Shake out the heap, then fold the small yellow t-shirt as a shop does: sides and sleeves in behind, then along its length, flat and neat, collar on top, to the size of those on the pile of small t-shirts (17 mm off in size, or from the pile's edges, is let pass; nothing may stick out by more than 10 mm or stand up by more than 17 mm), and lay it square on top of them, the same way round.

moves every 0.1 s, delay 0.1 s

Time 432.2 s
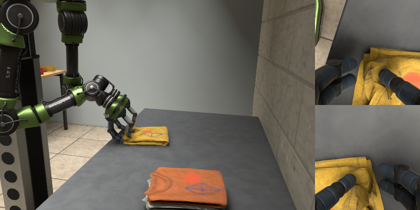C515 R462607521527596501405527515030t500476646i512523647m488523647e357578482 L463607553527596497596474509029t500524645i512477647m488477647e378579617

R486501501501499508500t500497500i500503500m500504500 L486502501499500508500t500504500i500496500m500496500
R485501501501500506500i500503500 L485502500500500506500
R485501501 L486502501500500504500
R489499500t500499500 L489499500
R493497500 L493497500
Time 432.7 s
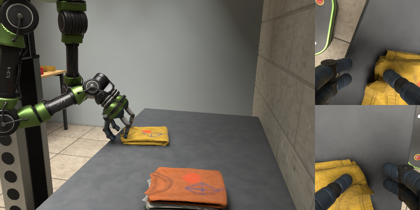C515 R457608522517598503403517515039t500472646i512528647m488528647e357578483 L457608553517598497598483509040t500529645i512472647m488472647e378579617

R497492500 L496492500500500500500
R498489501500500499500 L498489500500500499500
R499486501 L499486500
R499485500 L499484500
R499485500 L499486500
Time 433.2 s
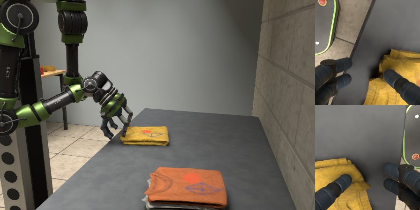C515 R455605522517598503403517515040t500471646i512528647m488528647e356577482 L456605553517598497598483509040t500529645i512472647m488472647e378579618

R500488500 L500488500
R502489500499500499500 L502490501500500499500
R505490500 L505490501
R509488500499500498500 L510488502500500498500
R514486499500500497500 L515486502500500497500
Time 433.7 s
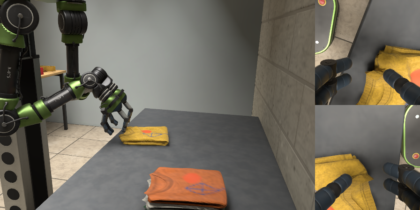C515 R456600522518598503403518515040t500471646i512528647m488528647e358578483 L456600553518598497598483509040t500529645i512472647m488472647e379579616

R519484499500500496500 L520484502501500496500
R523483499500500496500 L523483502501500496500
R526485499499500496500 L525484502501500496500
R527487499499500496500 L527486502500500496500
R528489499499500496500 L528489502500500495500
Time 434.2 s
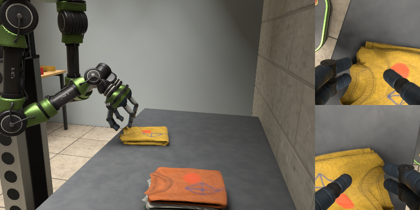C515 R463595521523597502404522515040t500471646i512528647m488528647e363579487 L464595553522598497597478509040t500529645i512472647m488472647e382580611

R529491499499500496500 L529491502500500495500
R530493500499500495500 L530494501501500495500
R530494500499500495500 L530494501501500496500
R529496500 L529496500501500496500
R527496501500500496500 L526496500500500496500
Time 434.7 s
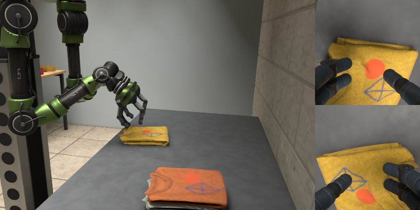C515 R475592521528596501405527515040t500471646i512528647m488528647e372580492 L476591554527596498596473509040t500529645i512472647m488472647e387581606

R521498501 L521498500
R516498501 L516498500500500497500
R509499500500500498500
L504499500
R501499500
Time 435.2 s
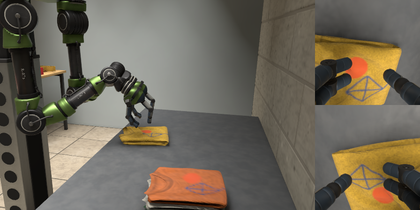C515 R483591521531595501406530515040t500471646i512528647m488528647e378581494 L484591554531595498595470509040t500529645i512472647m488472647e390581603

hold
hold
R502499500500500502500 L502500500500500501500
R505499501500499503500 L505499500500500503500
R511499501500499506500 L510499500499500506500
R516499501500499508500 L515498499499500508500
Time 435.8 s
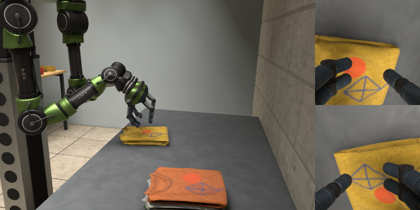C515 R484591521530595501406530514040t500471646i512528647m488528647e379581495 L485591554530595498595470508040t500529645i512472647m488472647e391581602

R520498500501499510500 L519499499499501511500
R523498501501498512500 L523498499500501512500
R525497501501498513500 L524497499500501513500
R526497501501498514500 L525497499500501514500
R527497501501498514500 L525497500499501514500
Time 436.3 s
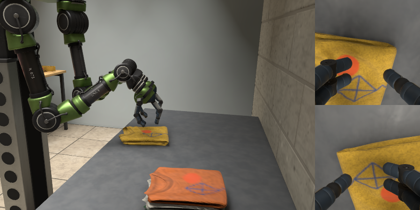C515 R492591522517598502402517513040t500471646i512528647m488528647e393579499 L492590553517599497598483508040t500529645i512472647m488472647e402579595

R527497501501498514500 L525497500499501514500
R527497501501498514500 L525497500499501514500
R526497501501498513500 L525497499499501514500
R524497501501498512500 L524498499500501513500
R522497500501498511500 L521498499500501511500
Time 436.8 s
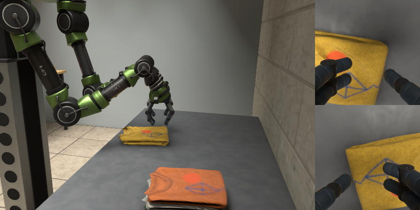C515 R503590522496600504401496510040t500471646i512528647m488528647e415572503 L503590553495600496600505507040t500529645i512472647m488472647e421573588

R517498500501498509500 L516498500500501509500
R512498501501499507500 L512498500499500506500
R507498501 L507498500499500504500
hold
hold
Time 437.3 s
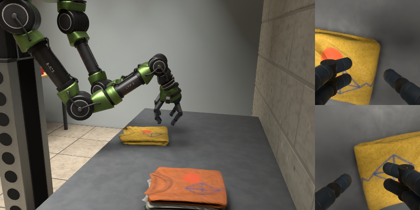C515 R509590522486599505401485508040t500471646i512528647m488528647e423568504 L509589553485599496599515506040t500529645i512472647m488472647e428570586

L499499500
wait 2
R499502500 L499502500
R499508500e501508500 L499508500e501508500
R499517500e501517500 L499517500e501517500
R499525500e501525500 L499525500e501525500
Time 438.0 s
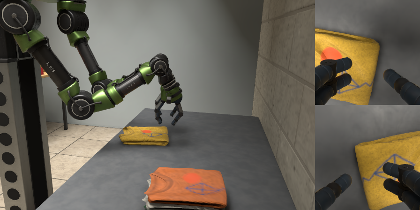C515 R509590522485599505401485508040t500471646i512528647m488528647e423568504 L509590553485599496599516506040t500529645i512472647m488472647e429570586

R499528500e502528500 L499528500e501528500
R499525500e502526500 L499525500e502526499
R499517500e502519500 L499517500e502519499
hold
hold
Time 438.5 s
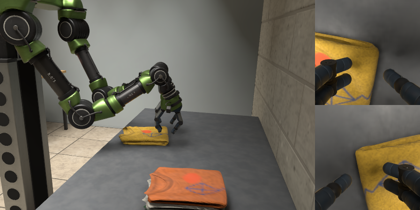C515 R509600522485599505402485508040t500471646i512528647m488528647e423578504 L509600553484599496599516506040t500529645i512472647m488472647e429580586

hold
hold
R499502500 L499502500
R499504500 L499504500
R498507499 L499507500
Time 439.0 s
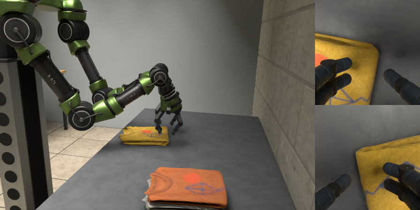C515 R509601522485599505401485508040t500471646i512528647m488528647e423579504 L509601553485599496599516506040t500529645i512472647m488472647e429581586

R498509499 L499510500
R498512499500500501500 L499513500
R498514500 L498515500
R498516500 L498516500
R498516500 L499516500
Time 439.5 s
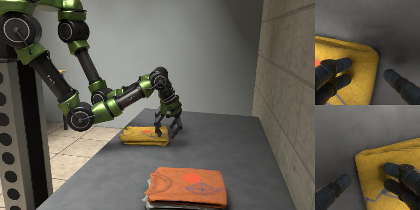C515 R509605522484599505402484508040t500471646i512528647m488528647e422580504 L509605553484599496599516506040t500529645i512472647m488472647e428582586

R498515500 L499515500
R498514500 L499514500
R498511500 L498511500
R499508500 L498508500
R499505500
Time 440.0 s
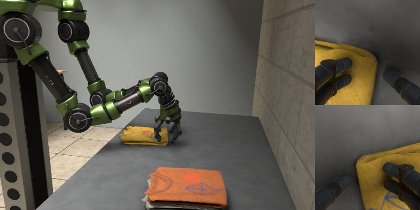C515 R509611522484599505402484508040t500471646i512528647m488528647e420581503 L509611553484599496599516506040t500529645i512472647m488472647e426583587

L499503500
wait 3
R498502500i500499500 L498502500t500498501i500502500m500502500
R496502500t500503499i500496499m500497499 L497502500t500498500m500503500
Rt500507499i500494499m500494499 L496502500t500493499i500506499m500506499
R495503501t500508498i500494499 L495502500t500492498i500507499m500507499
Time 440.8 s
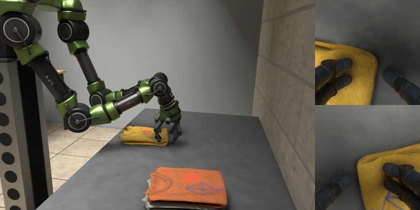C515 R509611522485599505402484508038t500472645i512527647m488527646e420581503 L508611552485599496599515506038t500528645i512473646m488473647e425583587

R495502501t500510497i500492498m500492498 L495502500t500490497i500509498m500509498
Rt500509497i500491498m500492498 L495501500t500491497i500509498m500509498
R496501500i500492499m500493499 L496501500t500493498m500508498
R496501500t500505499i500493499m500494499 L496501500t500495499i500506499m500506499
Rt500504500i500494499 Lt500496500i500505500m500505500
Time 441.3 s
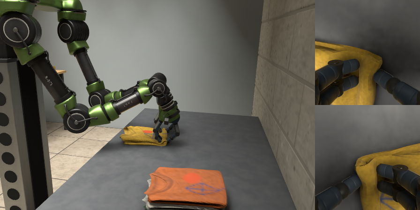C515 R507612522484599505402484508017t500484642i512519645m488518644e419582503 L507612552484599496599516506016t500516642i512482644m488483645e424583588

Ri500494499m500496499 Lt500496500i500505500m500505500
Rt500503500m500496500
Rt500502500i500496500 Lt500498501i500503500m500503500
Rt500500501i500497500m500498501 Lt500500501i500502500m500501500
Rt500498502i500498501m500500501 Lt500501501i500501500
Rt500498502i500499501 Lt500501501i500501501m500500501
Rt500498502m500501501 Lt500501501i500500501
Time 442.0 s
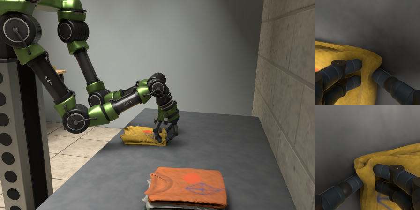C515 R506611522484599505402484508012t500486644i512516646m488515645e418582503 L506611552485599496599516506014t500516644i512485646m488486645e424584588

Lt500501501m500499501
Rt500499500i500499500
R498502500t500499500i500500501 L498502500
R497502500i500499501m500499501 L497502500i500499501
R496502500t500503499i500499500m500499500 L496502500t500497499i500501500m500501500
R495501500t500507498i500496499m500496499 L495501500t500493498i500504499m500504499
R495501500t500511496i500493498m500494498 L494501500t500489496i500507498m500507498
R495501500m500494498 L494501500t500489496i500507498m500507498
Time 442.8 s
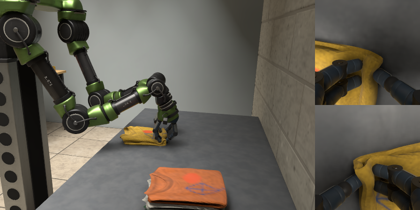C515 R506611522484599505402484508007t500488644i512513645m488512645e418582503 L506611552485599496599516506009t500513644i512486645m488488645e423584588

R495501500t500508497i500494498 L494501500i500507498m500507498
R495501500m500495498 L495501500
R495500500 L495501500i500506498
R495500500 L495501500
Lt500493497
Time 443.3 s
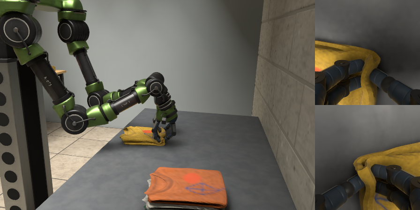C515 R504611522484599505402484508005t500490643i512512645m488512645e417583503 L504611552485599496599515506005t500511643i512488645m488490645e422584588

hold
hold
R498501500
L498501500
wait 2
R499498500 L498499500
R499496500 L498497500
R499494500 L498495500
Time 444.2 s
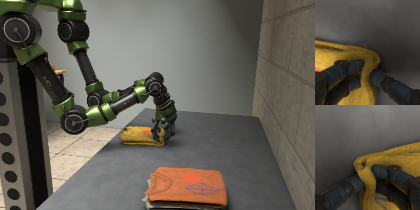C515 R504611522484599505402484508005t500490643i512512645m488512645e416583503 L504611552485599496599516506005t500510643i512488645m488490645e422584588

R499493500 L499494500
L499495500
Lt500494498
hold
hold
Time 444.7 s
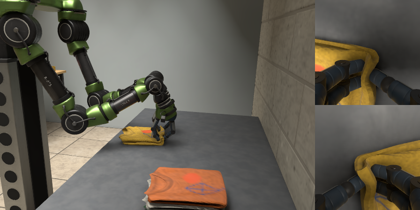C515 R504609522484599505402484508005t500490643i512512645m488512645e417583503 L503609552485599496599516506004t500510643i512489645m488490645e422584588

Li500506498m500506498
Lt500493497
B500499500
B499491500
L499499500 B498476500
R498499498 B497461500
B496450499
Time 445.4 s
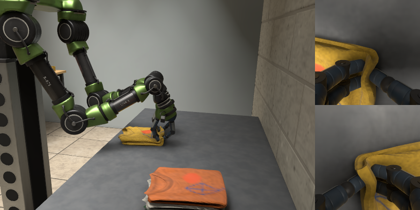C515 R503609520484599504402484508005t500490643i512512645m488512645e416583499 L503609550484599495599516506004t500510643i512489645m488490645e421584584

B495447499
B495452499
B497463500
B498479500
hold
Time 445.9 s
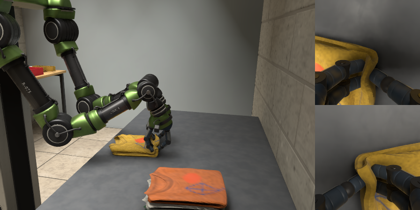C515 R498609493484599506402484508005t500490643i512512645m488512645e411583475 L498609522485599496599515506004t500510643i512489645m488490645e417584559

hold
hold
hold
hold
hold
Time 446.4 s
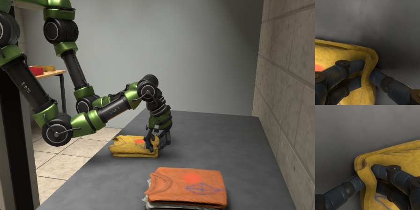C515 R498609493484599505402484508005t500490643i512512645m488512645e411583473 L498609523484599495599516506004t500510643i512489645m488490645e416584558

hold
hold
hold
R498499500 L499499500
R497499499500501499500 L498499499500501499500
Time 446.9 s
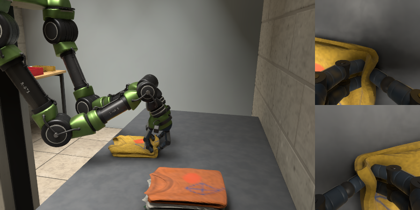C515 R498609492484599505402484508005t500490643i512512645m488512645e411583473 L497609522485599496599516506004t500510643i512489645m488490645e416584558

R496498499500501498500 L497498499500501498500
R495497500500502497500 L496498499500502498500
R494497500500502497500 L495497500500502497500
R493497499499502497500 L495497500500502497500
R492497499499502497500 L495496499500502496500
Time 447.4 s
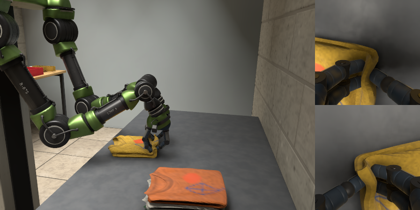C515 R496608492487599505401487510005t500490643i512512645m488512645e408584473 L497609522487599496599513504004t500510643i512489645m488490645e415585558

R492496499499502496500 L495497499500502496500
R492496499499503496500 L495496499500503496500
R492496499500503496500 L494496499500503496500
R491497499500503497500 L494497499500503497500
R492497499500502497500 L494497499500502497500
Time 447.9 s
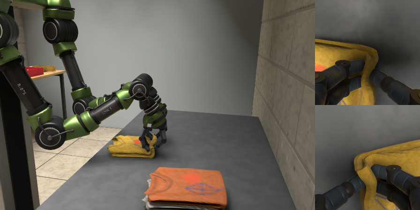C515 R494607492492600504401491513005t500490643i512512645m488512645e405585472 L495607522491600496600509501004t500510643i512489645m488490645e412586559

R492497499499502497500 L495497499500502497500
R493497499499502497500 L496497499500502497500
R494498499499502497500 L496497499500502497500
R496498500
R497498500
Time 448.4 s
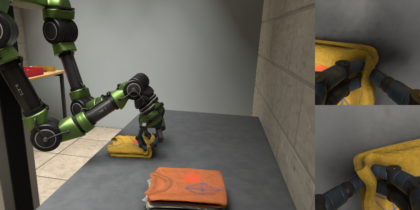C515 R491607491496600504401495516005t500490643i512512645m488512645e401587472 L494607521495600496600505498004t500510643i512489645m488490645e410587560

hold
hold
hold
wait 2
B500497500
B499490500
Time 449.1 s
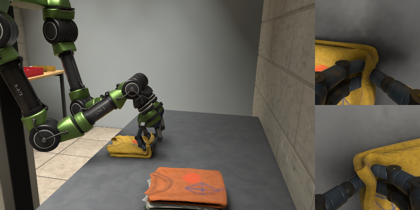C515 R491606491497600504402496517005t500490643i512512645m488512645e400587472 L493606521496600497600504497004t500510643i512489645m488490645e409587560

B499479500
B499468500
B498457500
B497448500
B497441500
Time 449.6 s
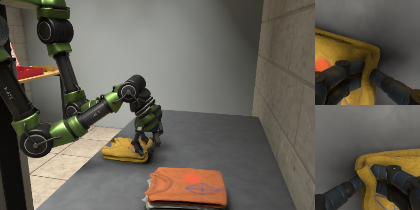C515 R489606476497600504402496517005t500490643i512512645m488512645e398587459 L491606506496600496600504497004t500510643i512489645m488490645e407587547

B497436501
B497433501
B497432500
B496432500
B496435500
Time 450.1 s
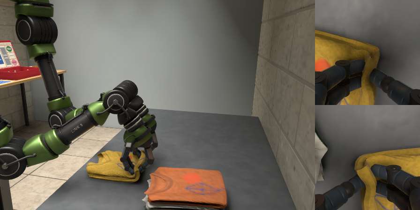C515 R483606442497600504401496517005t500490643i512512645m488512645e393587426 L486606472496600497600504497004t500510643i512489645m488490645e402587514

B497439501
B498445500
B498453500
B498463500
B499473501
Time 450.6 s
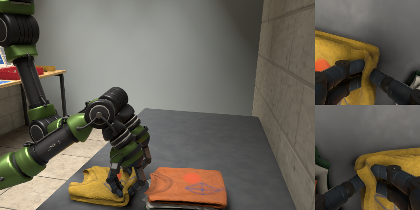C515 R478606411497600504401496517005t500490643i512512645m488512645e388587392 L481606441496600497600504497004t500510643i512489645m488490645e396587480

B499484500
hold
hold
hold
hold
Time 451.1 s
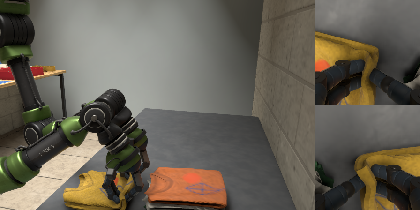C515 R478606408497600504401496517005t500490643i512512645m488512645e387587388 L480606438496600496600504497004t500510643i512489645m488490645e396587476

hold
hold
hold
hold
hold
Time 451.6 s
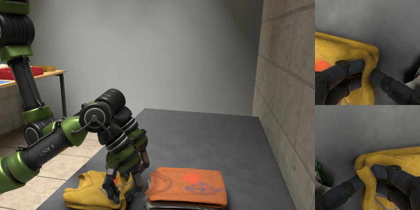C515 R478606408497600504401496517005t500490643i512512645m488512645e387587388 L480606437496600497600504497004t500510643i512489645m488490645e396587476

hold
hold
R499497500 L499497500
R500494500 L499494500
R501489500 L500489500
R502486499 L501485499
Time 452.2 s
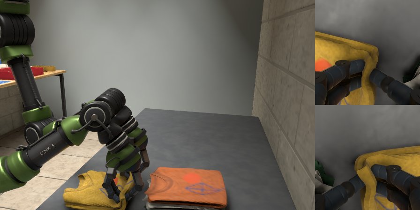C515 R478605408497600504401496517005t500490643i512512645m488512645e387587388 L480606437496600497600504497004t500510643i512489645m488490645e396587476

R503482499 L503482499
R505480499 L505480499
R507478499 L507478499
R509479499 L509478499
R512479499 L512479499
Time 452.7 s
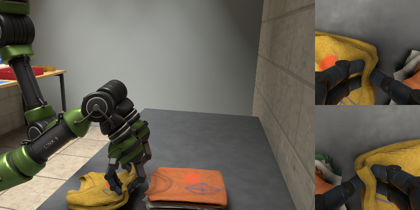C515 R480598407497600504401496517005t500490643i512512645m488512645e392585389 L483598437496600496600504497004t500510643i512489645m488490645e401585474

R513481498 L514481499
R516483498 L516484499
R517486498 L517486498
R519489498 L518489498
R520491498 L520491498
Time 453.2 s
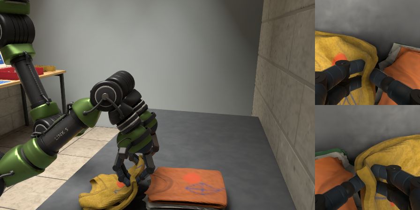C515 R486592407497600504401496517005t500490643i512512645m488512645e399582390 L488592436496600496600504497004t500510643i512489645m488490645e407582471

R521492498501500499500 L522492498
R522493498 L522494498
R522495498 L523495498
R523497498 L522497498
R522498498 L522498498
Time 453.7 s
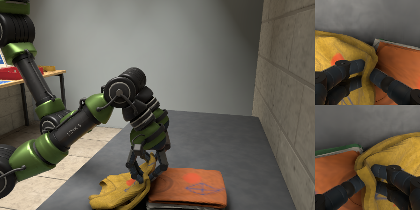C515 R495590406497600505401496517005t500490643i512512645m488512645e406578391 L497590436496600497600504497004t500510643i512489645m488490645e414578469

R522499498 L522499498
R522499498 L522499498
R523499498 L523499498500500499500
R522500498 L523499498
R523500498 L522499498
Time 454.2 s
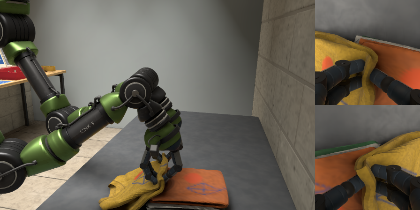C515 R505590405497600505401496517005t500490643i512512645m488512645e413573391 L507590435496600497600504497004t500510643i512489645m488490645e421573467

R522500498 L522500498
R523499498 L522500498
R522500498 L522500499
R522500498 L523500499
R522500498 L522500499
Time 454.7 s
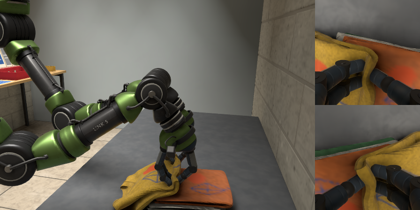C515 R513590404497600505401496517005t500490643i512512645m488512645e418569391 L515590434496600497600504497004t500510643i512489645m488490645e426570466

R522500498 L522500498
R522500498 L522501498
R522501498 L522501498
R522501498 L522502498
R522502498 L522501498
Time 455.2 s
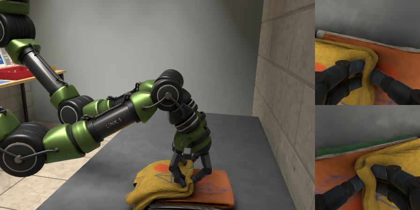C515 R522591404497600505401496517005t500490643i512512645m488512645e425564391 L524591433496600497600504497004t500510643i512489645m488490645e432564465

R522502497 L522502498
R522503497 L522502498
R520502498 L520502498
R518502498 L518502499
R514501499 L514502499
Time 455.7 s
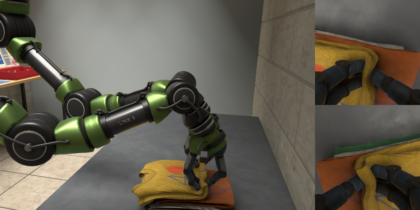C515 R531592403497600505401496517005t500490643i512512645m488512645e431557391 L533592432496600497600504497004t500510643i512489645m488490645e438557464

R510501499 L510501499
L506500499
hold
R500499500
hold
